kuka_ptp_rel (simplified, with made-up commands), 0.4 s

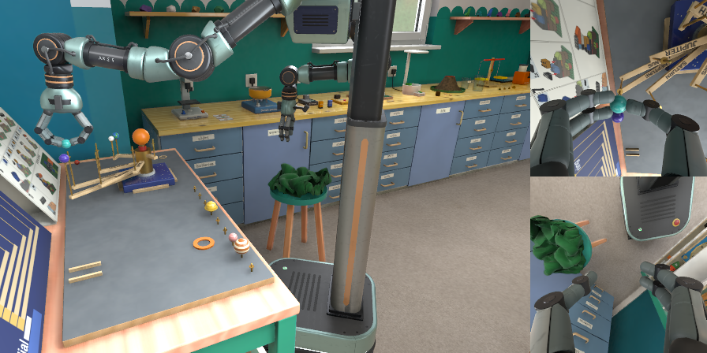R joints -46 4 130 1 -84 -80, 175 -254 46, 0 -3 -100, 13 99 -3, 60, tips 0 -39 146, 12 38 146, -12 38 146. L joints 44 19 53 12 -94 18, 633 419 178, 8 4 -100, -87 -49 -9, 14, tips 0 17 129, 12 -13 130, -12 -15 131. Torso joints 798. Base. Camera -64 1181 477, 21 -90 -39, -97 -23 1

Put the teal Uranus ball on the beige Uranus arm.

R: PTP_REL {A1 0.04, A2 -0.07, A3 0.00, A4 -0.06, A5 -0.05, A6 -0.05}
R: GRIP(59.8)
L: PTP_REL {A1 -0.29, A2 -0.27, A3 -2.18, A4 -0.07, A5 2.65, A6 -0.28}
L: GRIP(0.0)
